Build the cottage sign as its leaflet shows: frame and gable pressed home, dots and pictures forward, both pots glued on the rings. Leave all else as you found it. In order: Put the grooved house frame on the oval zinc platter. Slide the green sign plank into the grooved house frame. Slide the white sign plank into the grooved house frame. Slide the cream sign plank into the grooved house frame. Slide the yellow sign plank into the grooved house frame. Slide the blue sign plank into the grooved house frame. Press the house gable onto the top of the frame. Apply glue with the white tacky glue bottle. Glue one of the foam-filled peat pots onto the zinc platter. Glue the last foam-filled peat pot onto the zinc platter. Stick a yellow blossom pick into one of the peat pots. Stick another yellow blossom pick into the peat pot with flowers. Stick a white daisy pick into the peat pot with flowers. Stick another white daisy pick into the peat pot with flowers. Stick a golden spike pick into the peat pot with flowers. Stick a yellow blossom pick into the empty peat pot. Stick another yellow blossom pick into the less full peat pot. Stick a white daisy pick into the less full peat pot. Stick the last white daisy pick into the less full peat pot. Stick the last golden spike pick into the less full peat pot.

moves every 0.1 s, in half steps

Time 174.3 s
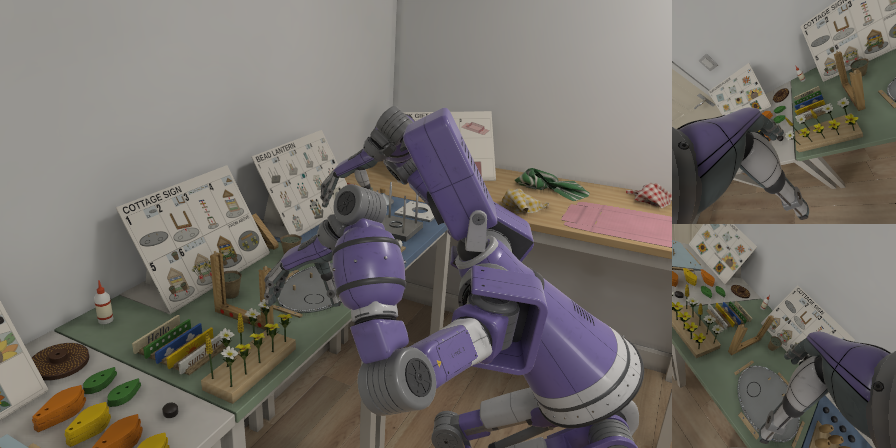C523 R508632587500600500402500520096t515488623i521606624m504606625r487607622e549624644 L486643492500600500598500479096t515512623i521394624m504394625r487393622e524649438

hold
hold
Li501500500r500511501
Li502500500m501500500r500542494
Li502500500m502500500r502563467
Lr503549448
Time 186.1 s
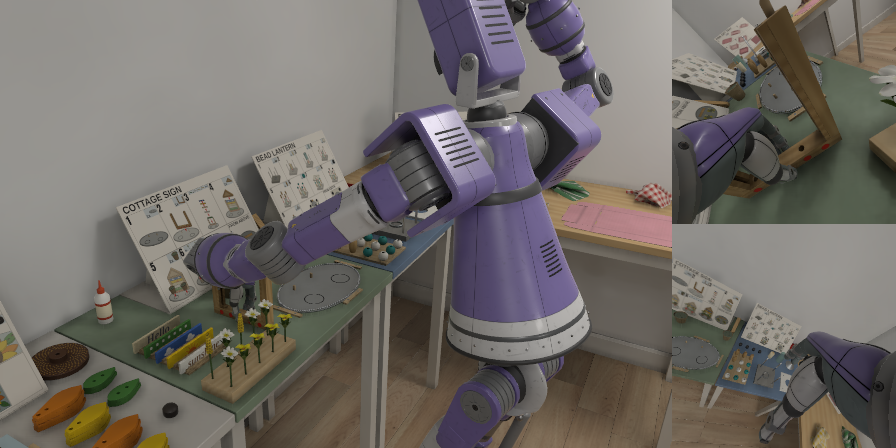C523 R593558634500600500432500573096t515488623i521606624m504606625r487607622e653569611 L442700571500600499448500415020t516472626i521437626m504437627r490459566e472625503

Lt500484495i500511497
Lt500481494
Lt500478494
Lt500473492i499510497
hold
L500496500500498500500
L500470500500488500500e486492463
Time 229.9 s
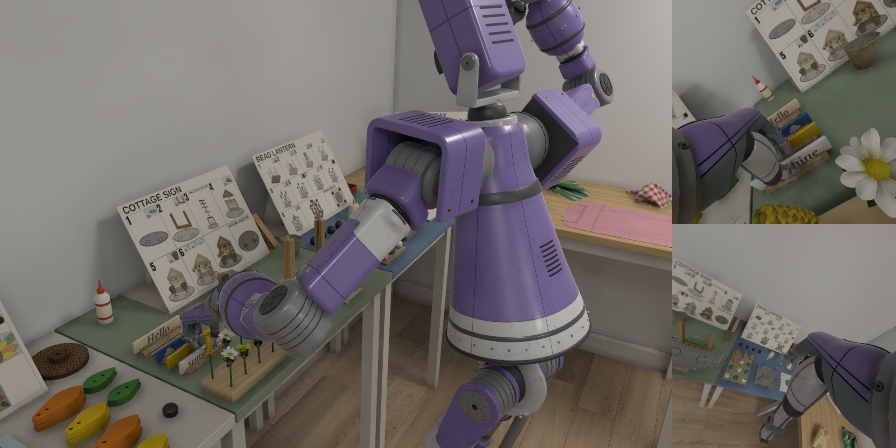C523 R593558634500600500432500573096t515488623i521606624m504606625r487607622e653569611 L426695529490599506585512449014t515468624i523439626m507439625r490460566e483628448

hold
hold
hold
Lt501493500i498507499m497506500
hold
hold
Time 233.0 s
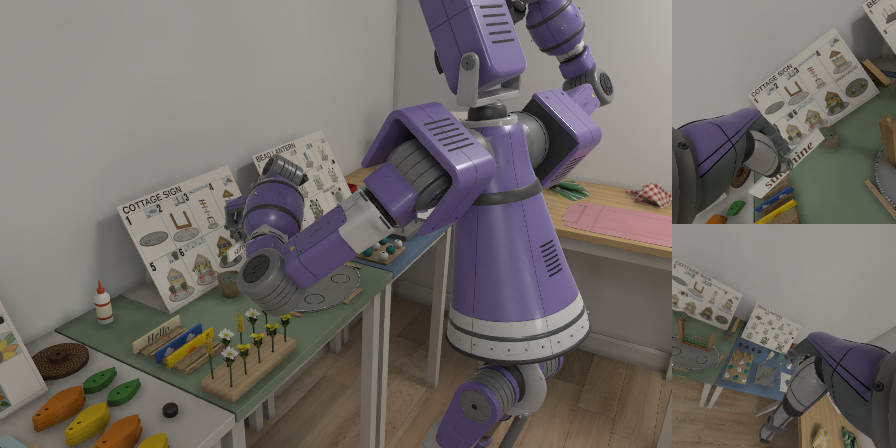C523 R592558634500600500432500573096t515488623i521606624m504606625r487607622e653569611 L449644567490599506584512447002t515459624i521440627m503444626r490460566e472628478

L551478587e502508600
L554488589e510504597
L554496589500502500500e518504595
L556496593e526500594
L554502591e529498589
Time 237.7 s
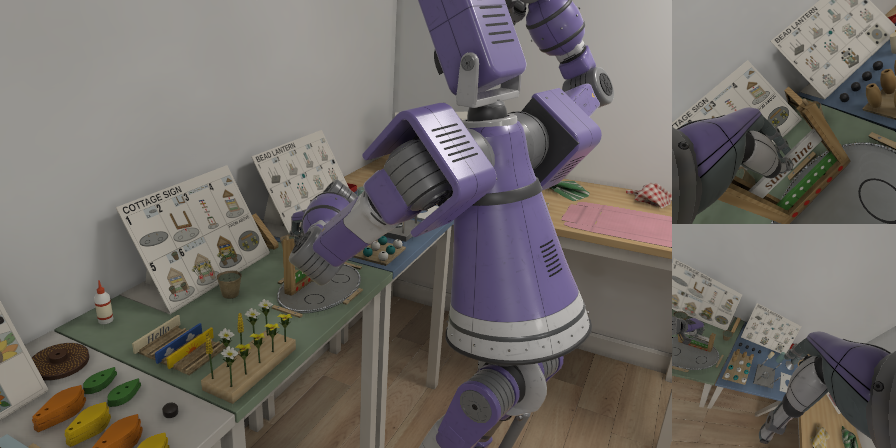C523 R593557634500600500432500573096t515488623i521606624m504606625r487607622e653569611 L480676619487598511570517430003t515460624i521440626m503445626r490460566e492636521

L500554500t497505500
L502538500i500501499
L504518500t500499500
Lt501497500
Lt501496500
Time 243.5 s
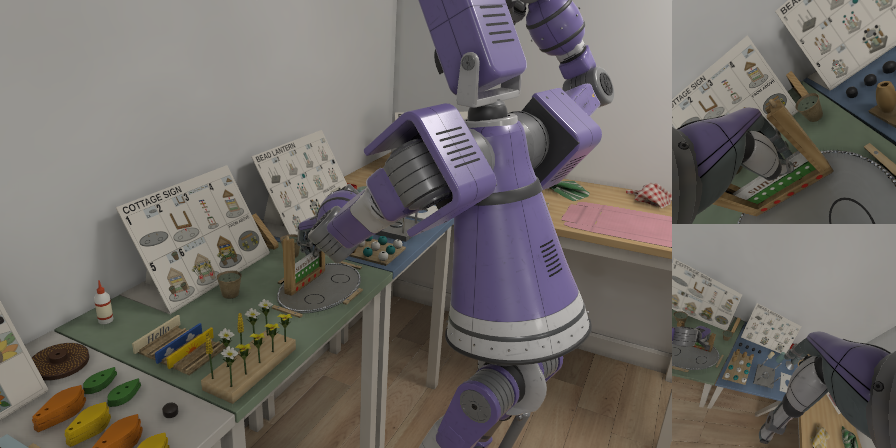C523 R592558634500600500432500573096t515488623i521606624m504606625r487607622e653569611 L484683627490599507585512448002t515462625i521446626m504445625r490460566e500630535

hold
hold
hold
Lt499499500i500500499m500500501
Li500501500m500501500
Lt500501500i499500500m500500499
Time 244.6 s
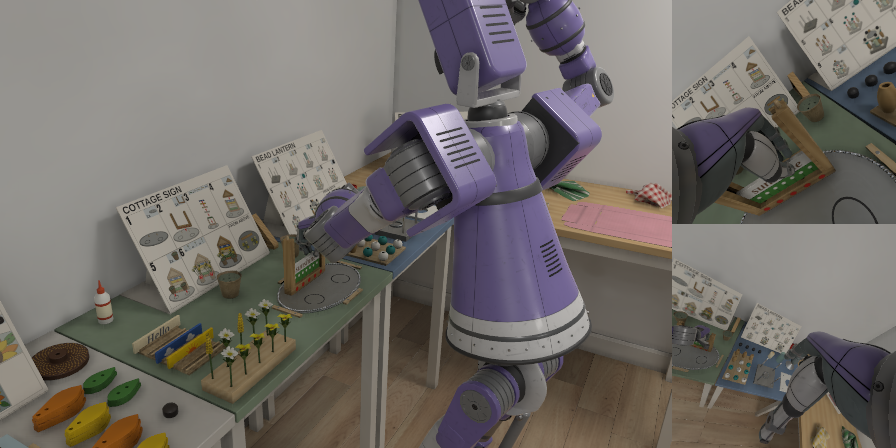C523 R593558634500600500432500573096t515488623i521606624m504606625r487607622e653569611 L484681625490599507585512448011t514467625i521441626m504441625r490460566e499630534

L491424487t500502499i502497500m502498500
L493402491i502499500
L489396489i502500500e464468500
L476404480
L454422461
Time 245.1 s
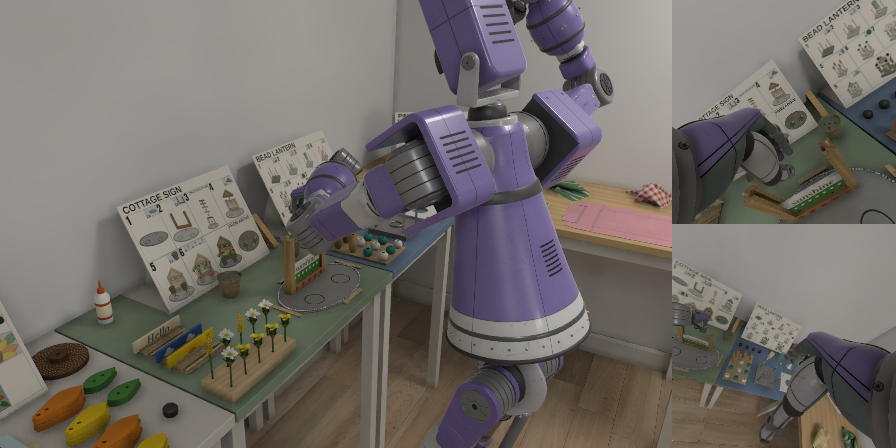C523 R593558634500600500432500573096t515488623i521606624m504606625r487607622e653569611 L479656621489599507585513448013t515468624i524439626m506440625r490460566e489624532

L431448441
L418470430
L418486430e446494429
L416494428
L414496429
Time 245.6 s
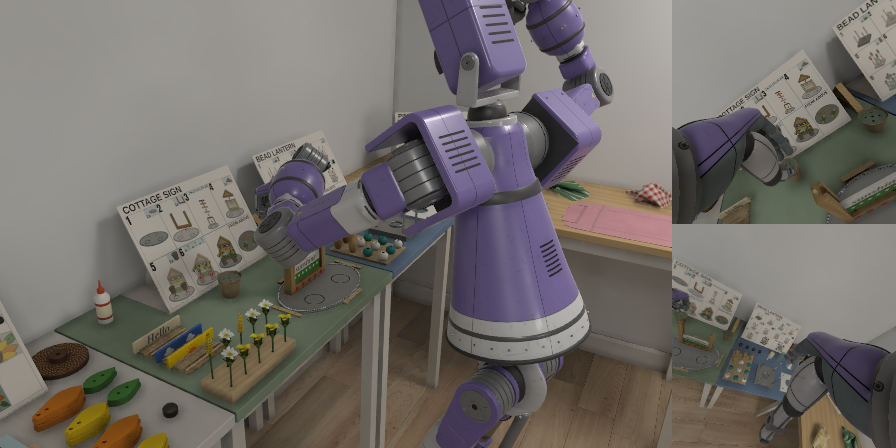C523 R593558634500600500432500573096t515488623i521606624m504606625r487607622e653569611 L457650602489599507585513448013t515468624i524439626m506440625r490460566e475623514

L414500427
L416500426
L416504426e472484425
L414510427e476482426
L418518430e483486431
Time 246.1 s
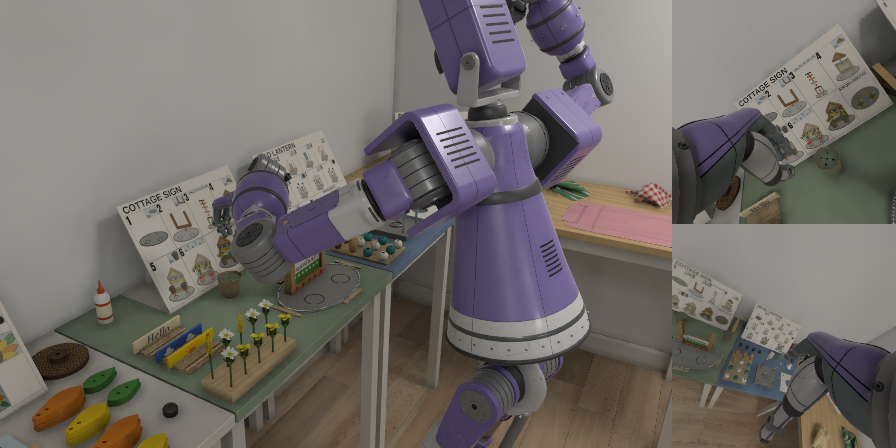C523 R592557634500600500432500573096t515488623i521606624m504606625r487607622e653569611 L434651582490599507585512448013t515468624i524439626m506440625r490460566e467620493

L420528430
L420538430500498500500
L425546435
L431556441
L434564443
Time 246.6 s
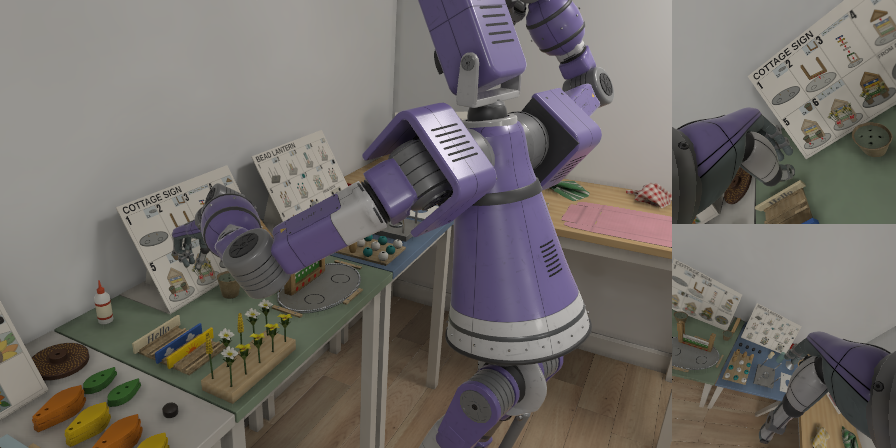C523 R593557634500600500432500573096t515488623i521606624m504606625r487607622e653569611 L414664564490599506585512449013t515468624i524439626m506440625r490460566e466619478

L436576444
L443580452500500500500
L445582452m501500500
L447584453
L458572462
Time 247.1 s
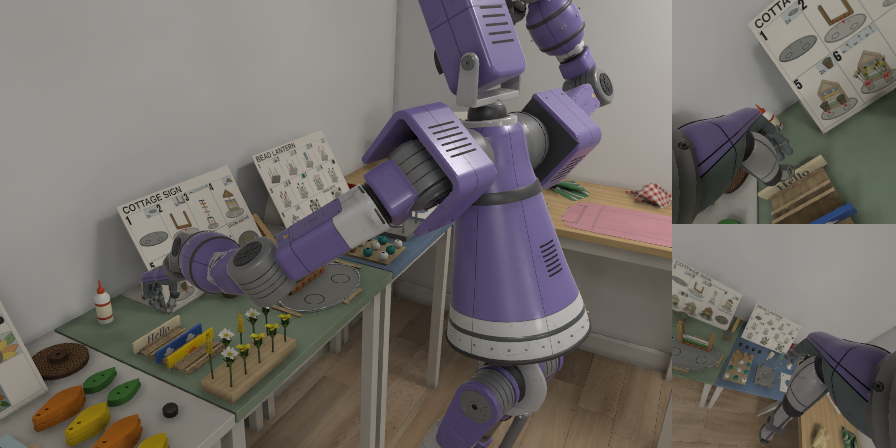C523 R592557634500600500432500573096t515488623i521606624m504606625r487607622e653569611 L398685551490599506585511449013t515468624i524439626m507440625r490460566e468622477

L467556469
L482528484
L493510495
hold
hold
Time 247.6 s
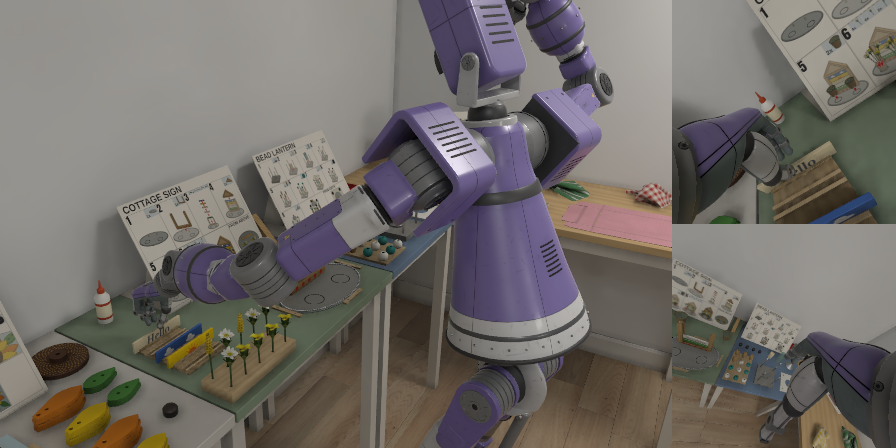C523 R593557634500600500432500573096t515488623i521606624m504606625r487607622e653569611 L395691548490599506585512449013t515468624i524439626m507440625r490460566e469623480

L502510502
L502522502
L502526500e501504510
L500520500
L500510500
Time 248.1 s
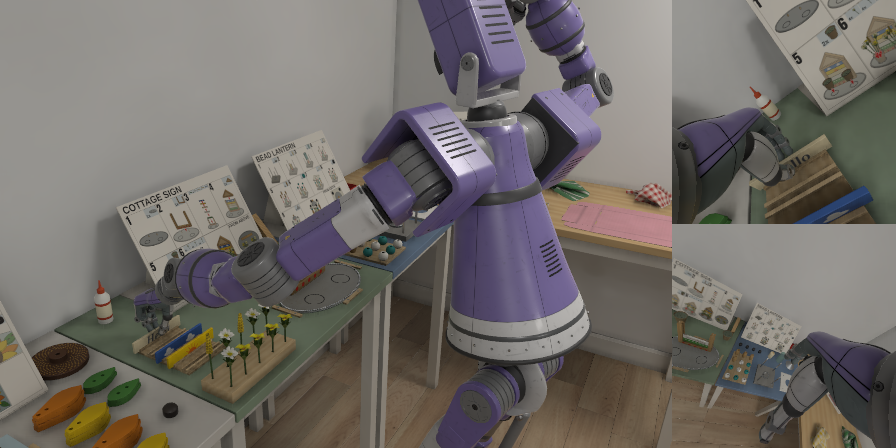C523 R592558634500600500432500573096t515488623i521606624m504606625r487607622e653569611 L395696548490599506585512449013t515468624i524439626m507440625r490460566e469624482

hold
hold
L500502500
hold
L500500500t501494500i497507499m497506500
Lt501493500
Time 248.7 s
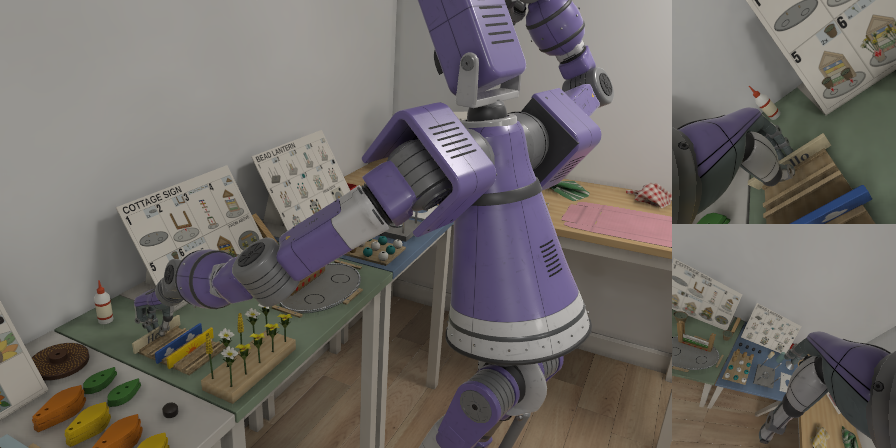C523 R592558634500600500432500573096t515488623i521606624m504606625r487607622e653569611 L395696548490599506585512449011t515466624i523441626m506441625r490460566e470625482

Li498505500
Lm500502500
Lt500495500i500503500m500503500
Lt500493499i500504499m501504499
Lt500491499i500505499m501505499
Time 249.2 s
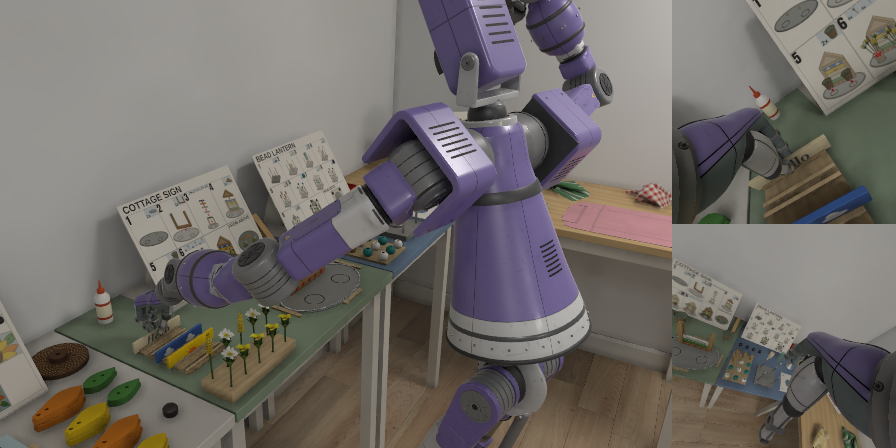C523 R593558634500600500432500573096t515488623i521606624m504606625r487607622e653569611 L395696548490599506585512449003t515463625i521445626m504445626r490460566e470625482

Lt500489497i500505498m501505498
Lt500488496i499504498m500506497
Lt500490496i499501499m499506496
hold
hold
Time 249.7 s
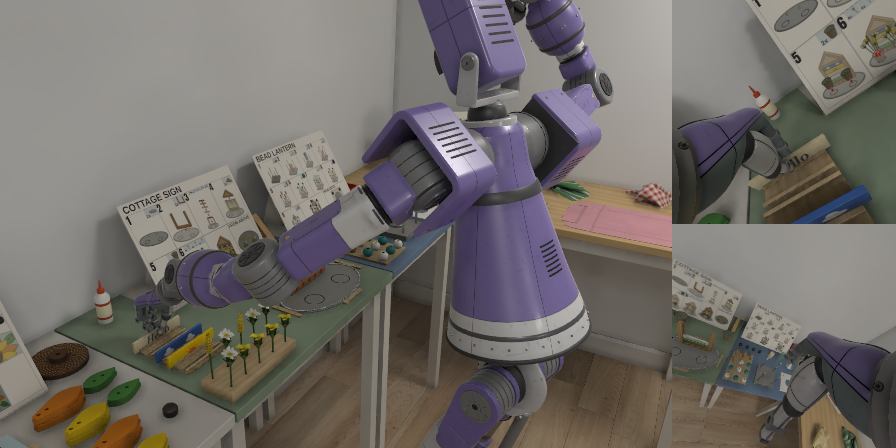C523 R593558634500600500432500573096t515488623i521606624m504606625r487607622e653569611 L395696548490599506585512449002t515461625i521444626m503445626r490460566e470625482

Lt499499499i501503499m501501499
L500498500t499498499i501504499m502502499
L500482500t499497498i501506498m502503499
L500462502t500494498i500506498m502504499
L509442509t500492497i499506497m501505498
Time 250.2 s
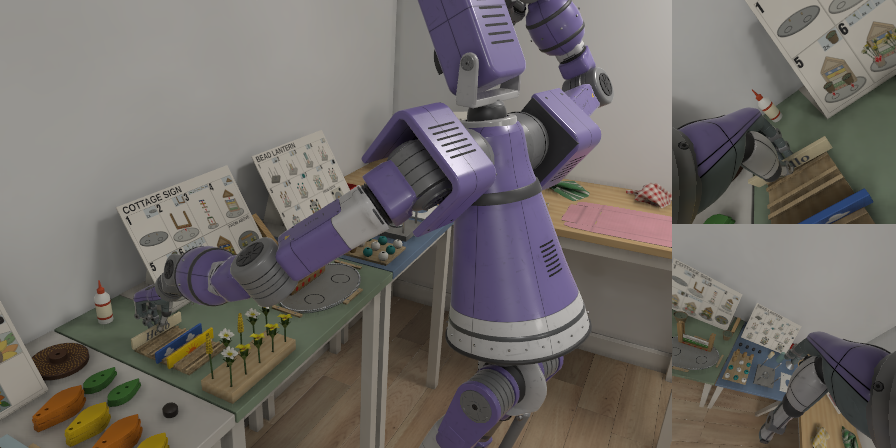C523 R592558634500600500432500573096t515488623i521606624m504606625r487607622e653569611 L395692548490599506585512449003t514464624i522447625m505445626r490460566e469623480

L524430520t501489497i498504498m499505498
L537420530500502500500
L544416538
L547414541
L549412541e488476499
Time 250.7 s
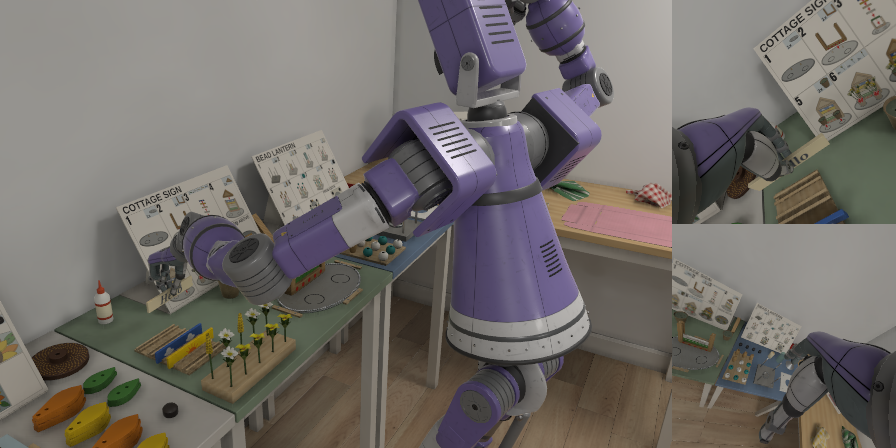C523 R592558634500600500432500573096t515488623i521606624m504606625r487607622e653569611 L405671556489599506585512448002t514463624i521446625m504446625r490460566e467619474

L553412545500502500500e487476509
L557418548
L562430554500502498500
L566438557500502498500
L573448561
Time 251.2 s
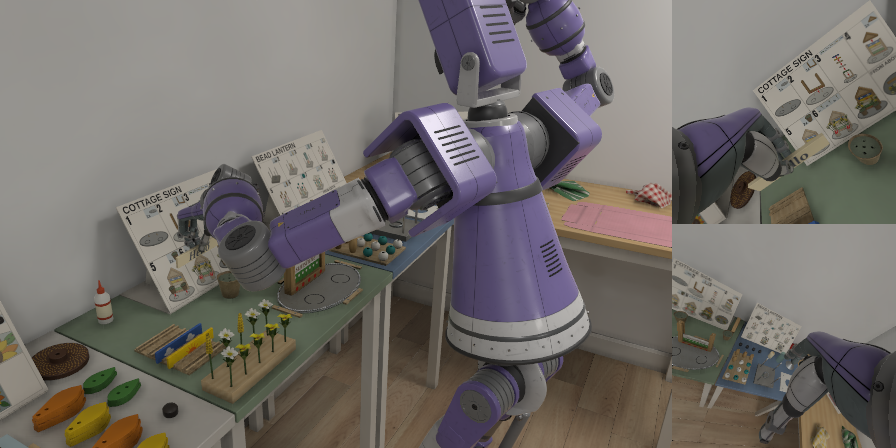C523 R592558634500600500432500573096t515488623i521606624m504606625r487607622e653569611 L421650570489599507584513447002t514463624i521446625m504446625r490460566e465615480

L577460564500502498500
L580472568e503504566
L580480570498502500500e507504570
L582490570e516508573
L584496570500502500500e522510572
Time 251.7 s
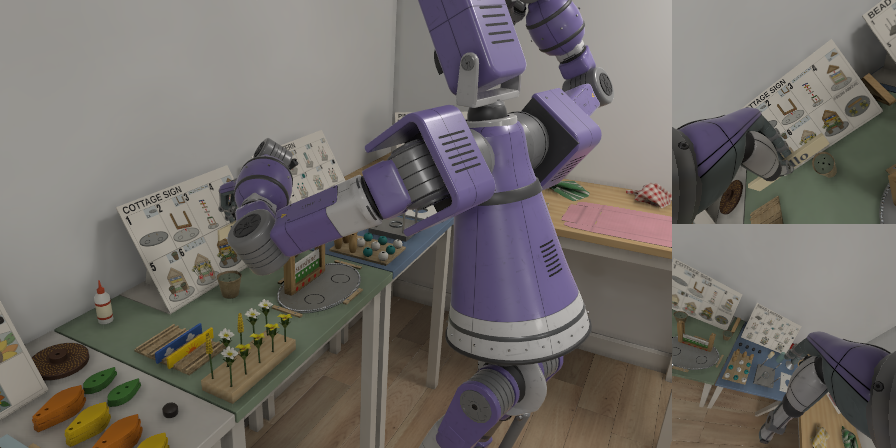C523 R592557634500600500432500573096t515488623i521606624m504606625r487607622e653569611 L443642588490599506583512446002t514463624i521446625m504446625r490460566e466617498

L584500570
L584502570500502500500
L582502570
L582506568500502500500
L584516568e542504570
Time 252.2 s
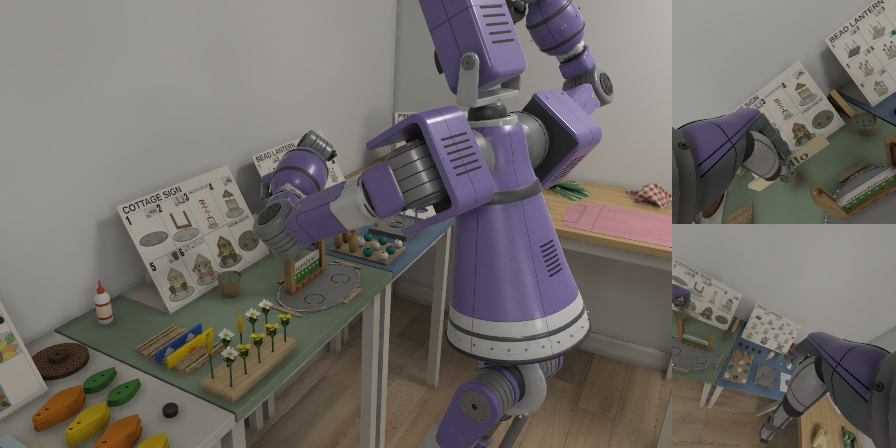C523 R592558634500600500432500573096t515488623i521606624m504606625r487607622e653569611 L466643607490599507583512445002t514463624i521446625m504446625r490460566e476620519

L577526564500502500500e543504562
L560540550e541510544
L538546532502502500500
L520532514
hold
